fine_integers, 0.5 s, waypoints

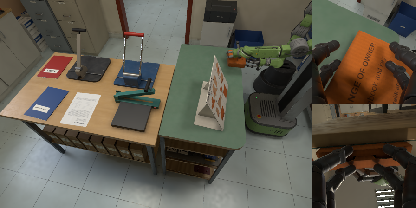R 456 10 12, 100 4 4, -4 100 4, 47, tips 19 -24 146, 18 38 148, -18 24 147, -18 -23 146. L 578 -13 61, 19 -77 -61, -92 -36 16, 79, tips 18 48 147, 18 -47 147, -18 -48 146, -18 47 146. Base. Camera 883 1387 1075, 18 -58 -79, -97 -22 -6
45608,1003,1220,27,15351,606,4659,1871,-2440,14636,1842,3819,14823,-1842,2449,14696,-1842,-2265,14608,57778,-1336,6128,20093,-12662,8442,7922,1841,4799,14661,1842,-4723,14688,-1842,-4823,14623,-1842,4716,14641,0,0,0

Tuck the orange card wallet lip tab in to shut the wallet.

45775,804,733,-241,15702,239,4598,1799,-2431,14627,1842,3794,14814,-1842,2458,14691,-1842,-3505,14914,57580,-1343,5702,20180,-12666,8453,7976,1887,4814,14663,1842,-4741,14689,-1842,-3627,14624,-1842,4516,14740,-10,-9,-5
